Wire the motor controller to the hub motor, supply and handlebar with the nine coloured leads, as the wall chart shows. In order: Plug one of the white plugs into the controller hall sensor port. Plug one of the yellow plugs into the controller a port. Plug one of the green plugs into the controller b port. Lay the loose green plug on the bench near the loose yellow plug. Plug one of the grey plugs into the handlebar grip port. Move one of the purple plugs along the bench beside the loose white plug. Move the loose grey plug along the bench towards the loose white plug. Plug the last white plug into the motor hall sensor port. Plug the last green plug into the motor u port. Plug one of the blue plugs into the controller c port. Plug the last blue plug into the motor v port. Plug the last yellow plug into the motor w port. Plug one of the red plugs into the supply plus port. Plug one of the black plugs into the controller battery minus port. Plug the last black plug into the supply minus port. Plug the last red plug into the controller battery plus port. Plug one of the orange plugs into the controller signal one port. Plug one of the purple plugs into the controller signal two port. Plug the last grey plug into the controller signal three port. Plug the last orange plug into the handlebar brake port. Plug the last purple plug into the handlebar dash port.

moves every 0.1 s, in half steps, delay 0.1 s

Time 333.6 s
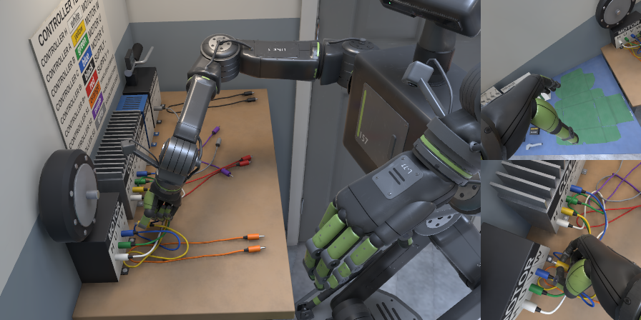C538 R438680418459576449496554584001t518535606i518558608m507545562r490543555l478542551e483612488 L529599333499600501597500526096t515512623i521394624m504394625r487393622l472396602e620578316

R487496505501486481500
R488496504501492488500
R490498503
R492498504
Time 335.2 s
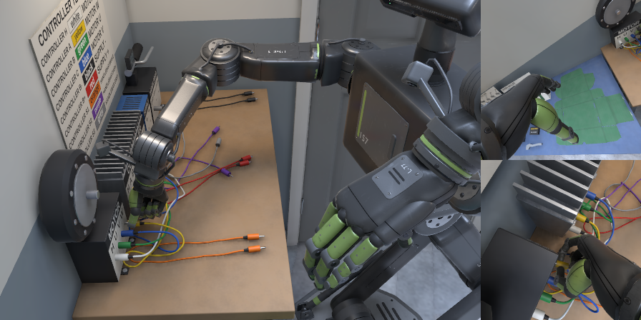C538 R432681418470580448499554584001t516536606i520558608m507545562r490543555l478542551e483613486 L529599333499600501597500526096t515512623i521394624m504394625r487393622l472396602e620578316

Rt504519488i502481487
R497496500t504520487i503480486
hold
hold
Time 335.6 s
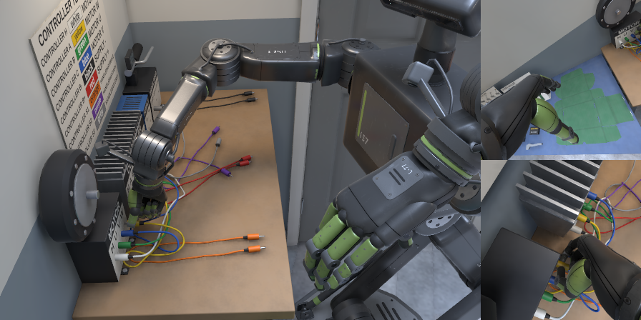C538 R432680418470580448498554584000t516536606i519558608m507545562r490543555l478542551e483613485 L529599333499600501597500526096t515512623i521394624m504394625r487393622l472396602e620578316

R494496501500506500500
R492496501500510497500
R490496500500508497500
R487496501500506497500
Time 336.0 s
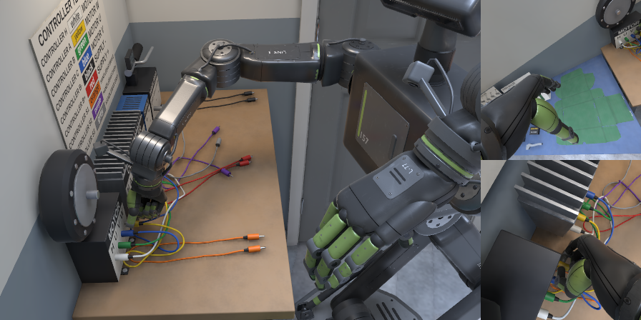C538 R431680418469581450503554584000t516536605i518558608m507545562r490543555l478542551e483614484 L529599333499600501597500526096t515512623i521394624m504394625r487393622l472396602e620578316

R486496502500506497500
R484496501500506497500
R483496500500506497500
R480496501
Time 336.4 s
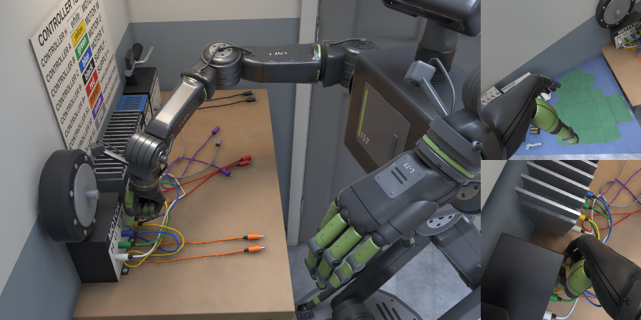C538 R431680418469582451508554584000t515537605i518558608m507545562r490543555l478542551e483614481 L529598333499600501597501526096t515512623i521394624m504394625r487393622l472396602e620577316

R480496501500504500500
R478496499498504499500
R481496499498504499500
hold
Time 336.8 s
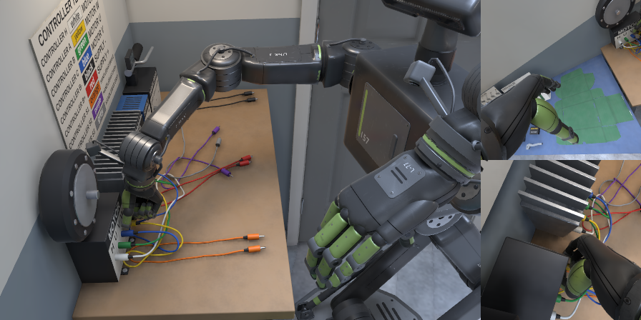C538 R429680418469582452512554584000t513537605i518559608m507545562r490543555l478542551e483614480 L529598333499600501597501526096t515512623i521394624m504394625r487393622l472396602e620577316

R487498501500498503500
R493498503499494504500
R500500503498492506500
R505500503498492506500
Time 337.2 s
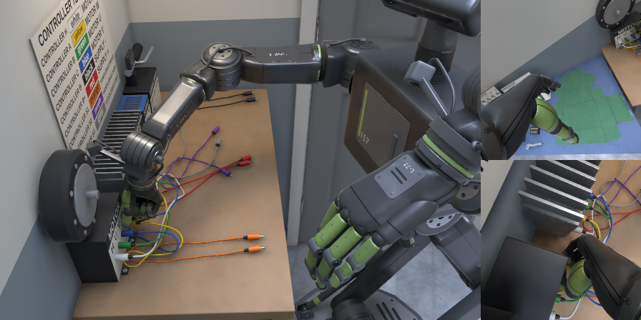C538 R430680418468581451507554584000t515537605i518558608m507545562r490543555l478542551e483614482 L529599333499600501597500526096t515512623i521394624m504394625r487393622l472396602e620578316

R505500503500494503500
hold
hold
R502498501i504480487m500500501
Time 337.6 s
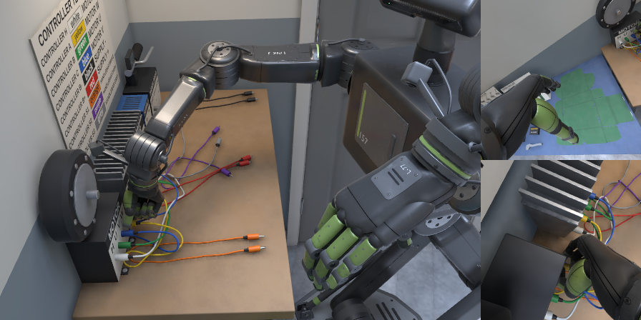C538 R430680418469581450505554584000t516536605i519558608m507545562r490543555l478542551e483614483 L528599333499600501597500526096t515512623i521394624m504394625r487393622l472396602e620578316

R502496504t504514492i503485491m500499503r500499502l500499501
R510482514t503504498i501496497m500498507r500499504l501499503
R521466529500504500500t502496502i500504500m500500508r500498508l501498507
R538454549503522502500t501495501i499505499m500501507r500499505l500498505
R551452563509540501500t500495500m500500506l500499503
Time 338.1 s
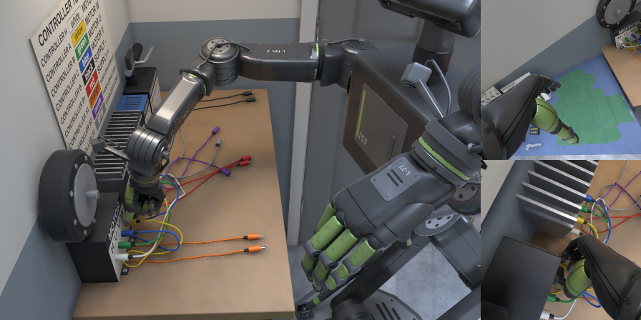C538 R432676422467581452507553584002t518535607i519559607m507544570r490541561l479540555e483610489 L528599332499600501597500526096t515512623i521394624m504394625r487393622l472396602e620578316

R555466564513554499500t500498499r500500502l500500502
R553478560514560498500
R551490556515564496500
R549494552515566496500r500500502l500500501e501490498
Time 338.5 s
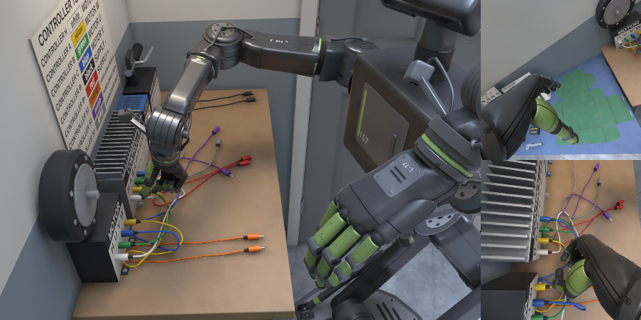C538 R444670436452584475540546579007t518531606i518563607m507543574r490541564l478539558e484606493 L529599333499600501597500526096t515512623i521394624m504394625r487393622l472396602e620578316

R549496549513564495500
R547498548513564492500i500499500r500499501
R544500546513564489500l501500501e503488500
R542498545511564488500e503482502
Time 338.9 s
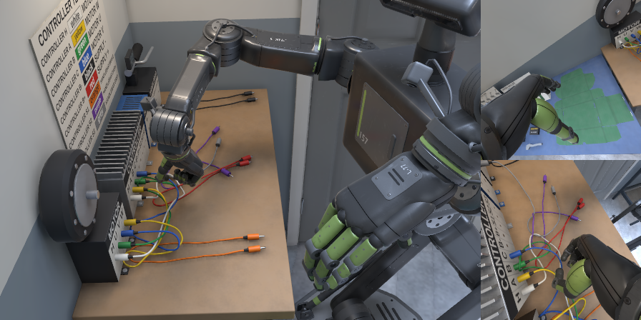C538 R454670447453588508576536555006t518531606i518563607m507543574r490540566l478539559e484604494 L529599333499600501597500526096t515512623i521394624m504394625r487393622l472396602e620578316

R540496543508564489500e505480511
R539498545508564489500e505488521
R539498545506564487500
R541498546503564485500
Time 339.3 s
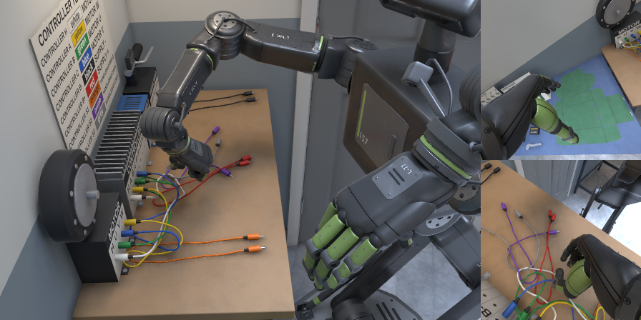C538 R463669457470590533595527515006t518531606i518562608m507543574r490540566l479539560e486602499 L529599333499600501597500526096t515512623i521394624m504394625r487393622l472396602e620578316

R540498548502564484500
R541500549500564486500
R543500550500562486500
R545500554498562486500
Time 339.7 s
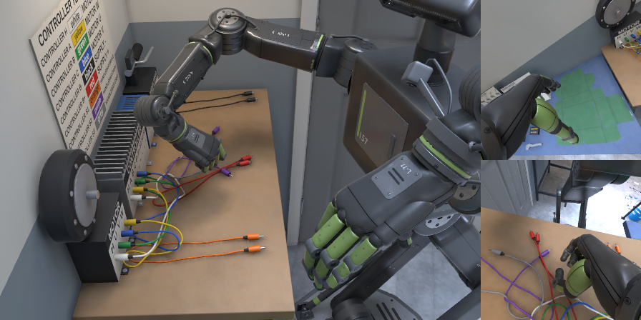C538 R473670467498591542594516469006t518531606i518562608m507543574r490540566l479539560e489605513 L528599333499600501597500526096t515512623i521394624m504394625r487393622l472396602e620578316

R548500556495564487500
R552506559495562487500
R552520559492558487500
R548532556493552490500
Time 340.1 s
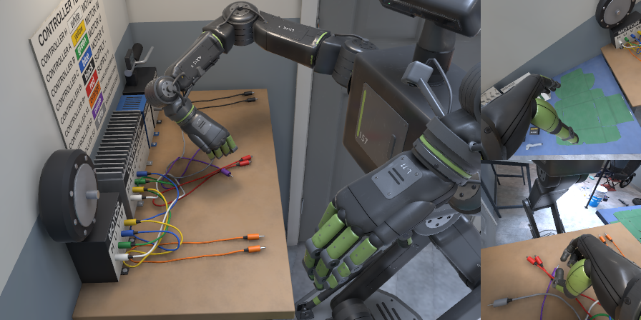C538 R484671479525591533571506430006t518531606i518562608m507543574r490540566l479539560e501609534 L529599333499600501597500526096t515512623i521394624m504394625r487393622l472396602e620578316

R534540539495536494500
R518542520498520496500
R507528507
hold
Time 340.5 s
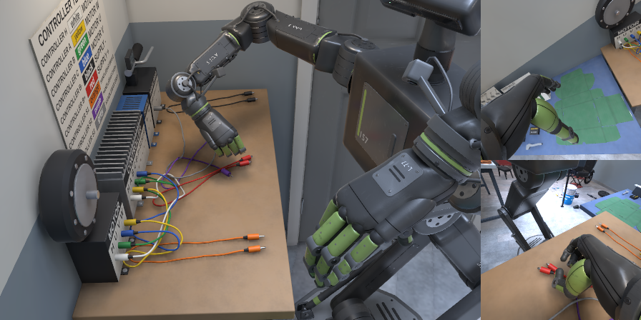C538 R491679486536590523552501415006t518531606i518562608m507543574r490540566l479539560e508613542 L529598333499600501597501526096t515512623i521394624m504394625r487393622l472396602e620578316

hold
hold
hold
hold
R513510509498496499500t500499500i500501500
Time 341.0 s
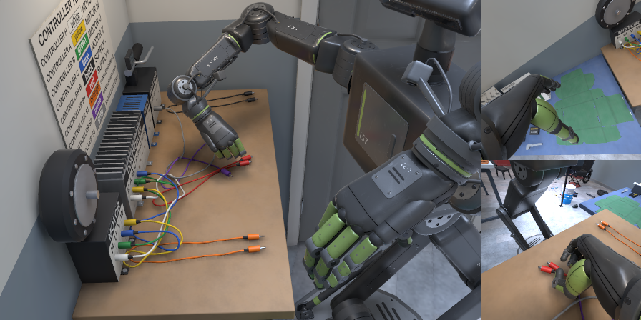C538 R491680486536590523552501415006t518531606i518562608m507543574r490540566l479539560e508613542 L529599333499600501597500526096t515512623i521394624m504394625r487393622l472396602e620578316

R526524519498492499500
R531530522500490500500
R529528521500490500500
R517522514
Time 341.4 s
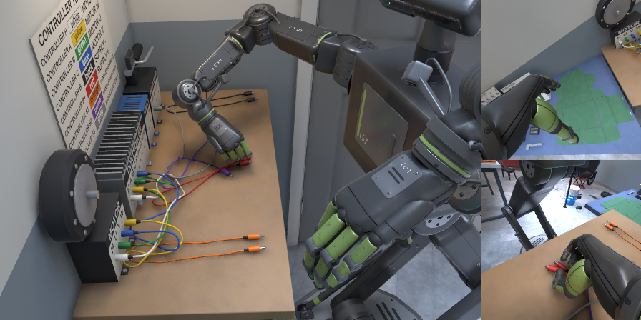C538 R496685489535590525557500418008t518531606i518563608m507543575r490540566l479539560e510615544 L529599333499600501597500526096t515512623i521394624m504394625r487393622l472396602e620578316

R505520506
R499516502
R499510502
R495508507
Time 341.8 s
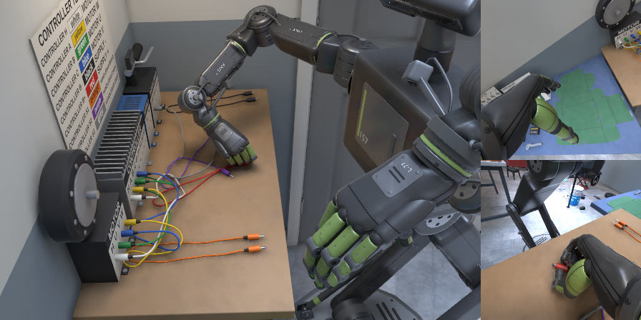C538 R497689491535590525559500419008t518531606i518563608m507543575r491540566l479539560e510616544 L529599333499600501597500526096t515512623i521394624m504394625r487393622l472396602e620578316

R491506513
R490504517
R490504517
R488506516
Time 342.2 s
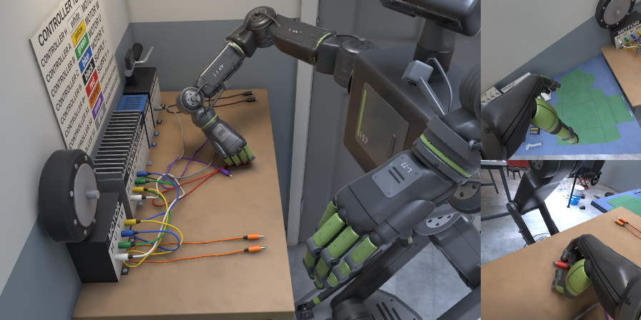C538 R495691494535590525559500419008t518531606i518563608m507543575r490540566l479539560e510617544 L529599333499600501597500526096t515512623i521394624m504394625r487393622l472396602e620578316

R488504516
R493504510
R497504505
hold
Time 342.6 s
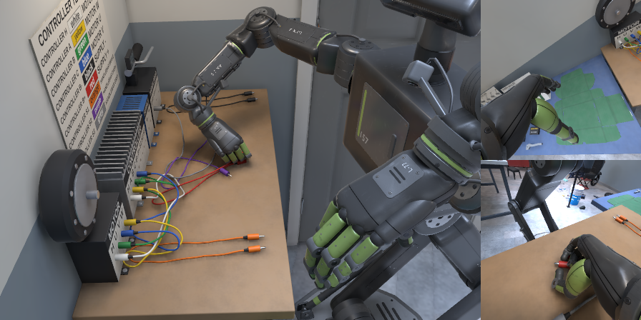C538 R493691496535590525559499419008t518531606i518564607m507543575r490540566l479539560e510617544 L529599333499600501597501526096t515512623i521394624m504394625r487393622l472396602e620578316

Rm499500500
Ri499499501
Rt500504501i500496501
R500506500i500495500
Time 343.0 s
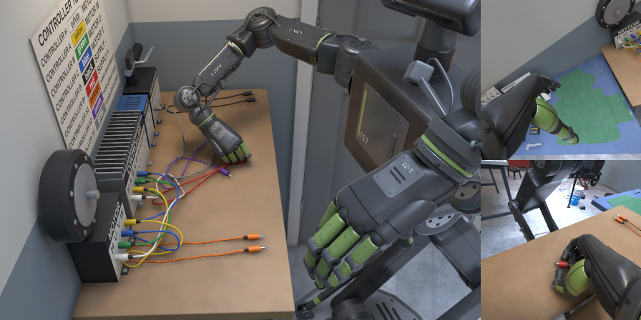C538 R493691496535590525559499419008t518531606i518564608m506543574r490540566l479539560e510617544 L529599333499600501597501526096t515512623i521394624m504394625r487393622l472396602e620578316

R501508498t500504500i501495500
Ri500495500
Rt500498499i499500500
Rt500503497i500496497m501500498r500500499l500500499
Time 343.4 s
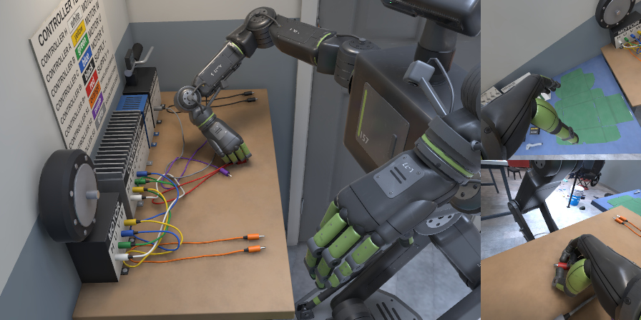C538 R493691496535590524559499419002t518534607i519559608m506543574r490540566l479539560e510617544 L529599333499600501597501526096t515512623i521394624m504394625r487393622l472396602e620578316

Rt501508495i501492495m501500497r500500497l500500497
Rt501511495i502490495m500500497
Rm500500497r500500497l501500497
Rt501513494i502490496m500500497r500500497l501500498
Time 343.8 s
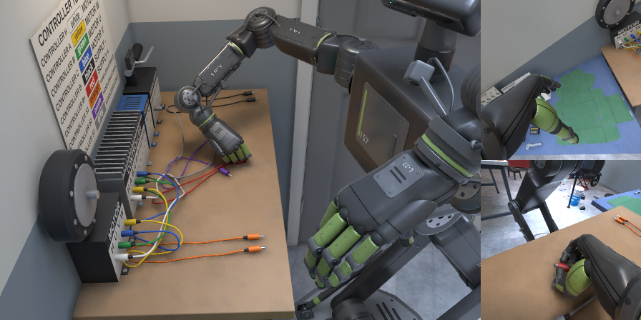C538 R493691496535590524559499419001t518534606i519557606m506543571r491540563l479539557e510617544 L529599333499600501597501526096t515512623i521394624m504394625r487393622l472396602e620578316

R500506500i501490496m500500497l500500498
Rt500512493m500500497r500500497l500500498
Rm500500497l500500498
Ri500490495m500500497r499501497l500501498
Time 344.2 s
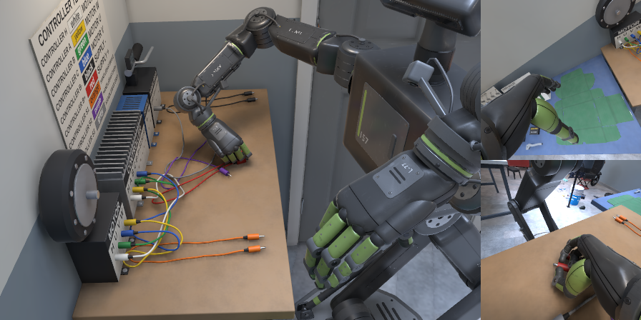C538 R493691496535590525559500419001t519534606i521557607m506544568r491540560l479539554e510617544 L529599333499600501597501526096t515512623i521394624m504394625r487393622l472396602e620578316

hold
Rm500500497l500501498
hold
Rm500501498r500501499l500501499
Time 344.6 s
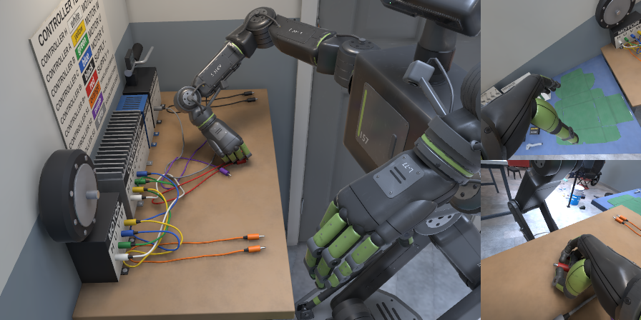C538 R493691496535590525559500419002t518534606i520557607m506544564r490540557l478541552e510617544 L529599333499600501597501526096t515512623i521394624m504394625r487393622l472396602e620578316

hold
hold
Rt501512493r500502499
R500504503
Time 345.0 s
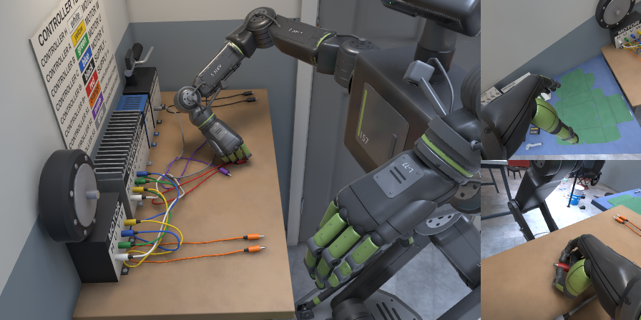C538 R493691496535590525559500419002t518534606i520558607m506545563r490541557l478542551e510617544 L529599333499600501597501526096t515512623i521394624m504394625r487393622l472396602e620578316

R501494506
R502484511502498501500
R507476525500492500500t501510495i501491495l500500499
R512478538500488500500t500507497i500494497m500501499
